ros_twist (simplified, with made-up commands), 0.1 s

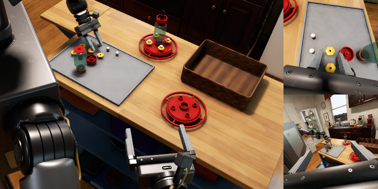R 300 -304 1377, 30 95 -7, 95 -30 -1, 110. L 463 502 945, 21 -61 -77, -94 -33 0, 41. Camera 40 -660 1985, 34 57 -74, 89 -44 7

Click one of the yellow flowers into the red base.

right_twist: {linear: {x: 0.000, y: 0.000, z: 0.000}, angular: {x: 0.00, y: 0.00, z: 0.00}}
right_gripper: {position: 0.110}
left_twist: {linear: {x: 0.015, y: -0.051, z: -0.079}, angular: {x: 0.00, y: 0.00, z: 0.00}}
left_gripper: {position: 0.041}
